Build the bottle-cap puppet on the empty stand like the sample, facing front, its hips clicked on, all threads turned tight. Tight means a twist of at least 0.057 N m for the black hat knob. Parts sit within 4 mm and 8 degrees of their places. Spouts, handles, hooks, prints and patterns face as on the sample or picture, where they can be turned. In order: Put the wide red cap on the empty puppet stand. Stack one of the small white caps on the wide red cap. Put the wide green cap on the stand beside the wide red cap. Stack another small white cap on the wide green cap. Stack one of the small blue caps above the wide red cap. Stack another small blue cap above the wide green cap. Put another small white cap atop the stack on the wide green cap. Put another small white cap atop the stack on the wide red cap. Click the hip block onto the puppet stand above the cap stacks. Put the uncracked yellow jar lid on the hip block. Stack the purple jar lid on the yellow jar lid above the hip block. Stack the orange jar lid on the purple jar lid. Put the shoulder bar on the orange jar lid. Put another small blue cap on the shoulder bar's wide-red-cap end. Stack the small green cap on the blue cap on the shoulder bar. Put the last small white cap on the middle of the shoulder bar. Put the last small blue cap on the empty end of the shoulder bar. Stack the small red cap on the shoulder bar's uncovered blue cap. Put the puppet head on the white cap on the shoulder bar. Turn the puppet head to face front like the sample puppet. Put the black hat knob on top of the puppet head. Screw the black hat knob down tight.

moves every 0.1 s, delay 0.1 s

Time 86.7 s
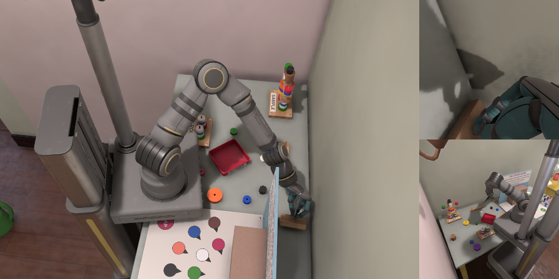C555 R570790379485582445596500474000t513531604i518539604m503543605e502696438

Rt500498500i500504501m500503500
Rt501495500i500508501m500506500
Rt501490500i499513500m500511500
Ri500517501
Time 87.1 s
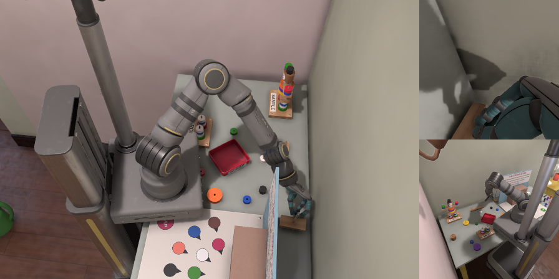C555 R570791380484582445596500473003t512528604i517540605m503547605e502696438

Rt500495501i500514500
Rt500499500
Rm500501500
hold
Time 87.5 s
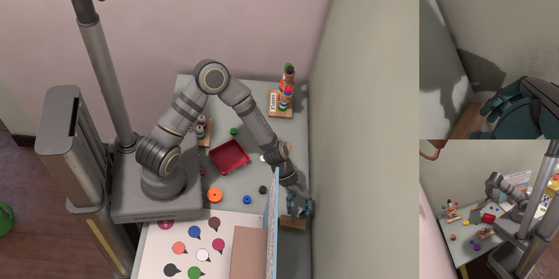C555 R570791380485582445596500473024t513520605i517557606m503557605e502696438

Ri500500499
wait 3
R500489500
R500478499t500497500i500504500m500504500
R500465499502503499500t500491500i500509500m500510500
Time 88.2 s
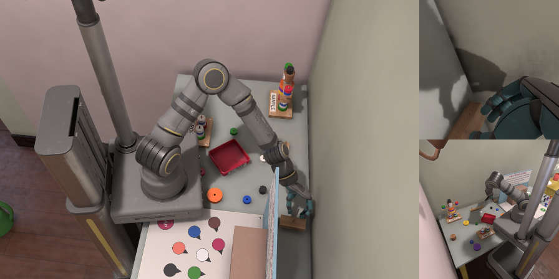C555 R570789380485582445596500473024t513521604i517558605m503557605e502695437

R499461497504508499500t500487500i500513500m500513500
R499466497508513497500
R498476496510516496500
R498487496511518495500
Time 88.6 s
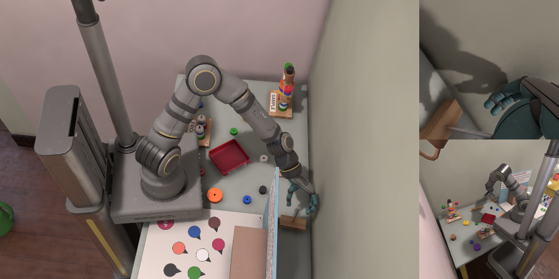C555 R570777379482585452593500464048t513509604i517570605m503570605e497684428

R498493496511519495500
R498497495511520494500
R497499495510520493500
R497499495510520492500
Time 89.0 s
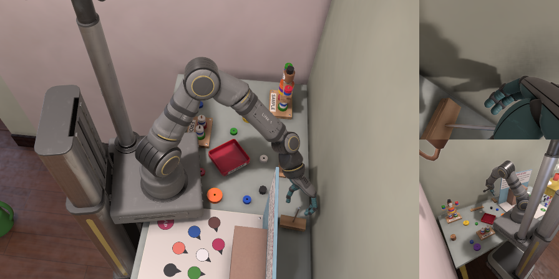C555 R568775378478592468582500443051t513508604i517571605m503571605e497680421

R497499496509519491500
R497499495509519491500
R496500496508519491500
R496500496508520490500
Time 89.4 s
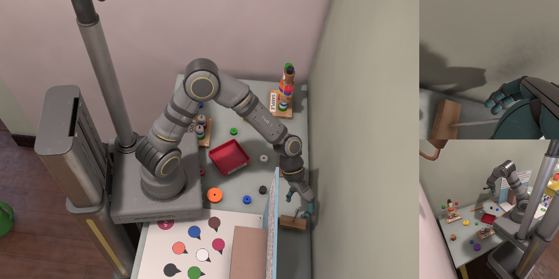C555 R567774378482597483567499426051t513508604i517571605m503571605e497680420

R496500496507520490500
R496499496507520489500
R496499496506519489500
R496500496505519488500
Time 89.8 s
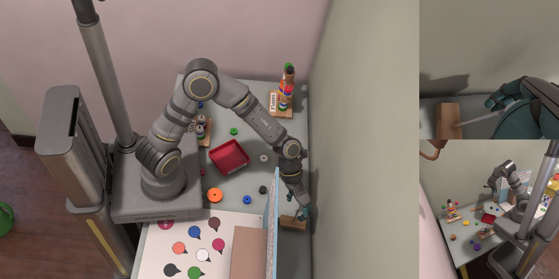C555 R566774377492600495547499412051t513508604i517571605m503571605e496679420

R496500497504519488500
R496500497504519488500
R496500497503519488500
R495500497503520488500
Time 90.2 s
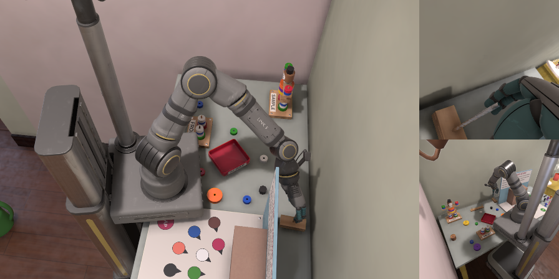C555 R565774376507600501526499403051t513508604i517571605m503571605e495680422

R495501498502520488500
R495502498501520488500
R496505498500519488500
R496511498499519488500
